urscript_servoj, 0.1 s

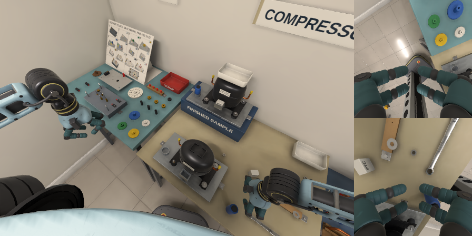R joints 56 72 -103 134 -131 67 75, 263 -232 868, 0 1 -100, -100 5 0, 20, tips 19 -18 109, 19 18 109, -19 18 109, -19 -18 109. L joints 115 104 -119 132 -98 91 -22, 317 388 1037, 0 0 -100, 63 -77 0, 14, tips 19 15 109, 19 -15 109, -19 -15 109, -19 15 109. Torso joints 801. Base. Camera 124 17 1492, 58 13 -80, 22 -97 0
servoj([0.9785, 1.2594, -1.7966, 2.3441, -2.2951, 1.1677, 1.3065]) # right
rq_move(210) # right
set_thumb([0.019, -0.018, 0.109]) # right
set_index([0.019, 0.018, 0.109]) # right
set_middle([-0.019, 0.018, 0.109]) # right
set_ring([-0.019, -0.018, 0.109]) # right
servoj([2.0028, 1.8232, -2.0703, 2.2964, -1.7019, 1.5832, -0.3844]) # left
rq_move(223) # left
set_thumb([0.019, 0.015, 0.109]) # left
set_index([0.019, -0.015, 0.109]) # left
set_middle([-0.019, -0.015, 0.109]) # left
set_ring([-0.019, 0.015, 0.109]) # left
set_torso([0.801])
set_base([0.000, 0.000, 0.0000])

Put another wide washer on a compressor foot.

servoj([1.0125, 1.4723, -1.8180, 2.3028, -2.2126, 1.0481, 0.6718]) # right
rq_move(211) # right
set_index([0.019, 0.018, 0.110]) # right
servoj([2.0027, 1.8218, -2.0706, 2.2961, -1.7024, 1.5832, -0.3835]) # left
set_ring([-0.019, 0.015, 0.110]) # left
set_base([0.000, 0.000, -0.0002])
